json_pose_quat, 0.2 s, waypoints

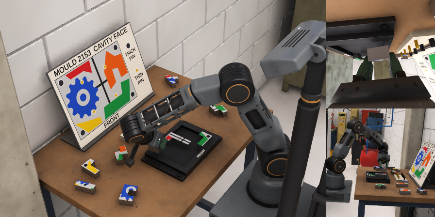R 426 148 77, 5 -65 -76, 99 12 -4, 43. Base. Camera -335 1098 1165, 48 -63 -62, -80 -60 -2
{"arm": {"position": [0.426, 0.148, 0.077], "rotation": [0.246, 0.619, 0.706, -0.241], "gripper": 0.043}, "base": [0.000, 0.000, 0.000]}

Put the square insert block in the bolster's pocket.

{"arm": {"position": [0.414, 0.139, 0.071], "rotation": [0.265, 0.650, 0.660, -0.267], "gripper": 0.032}}
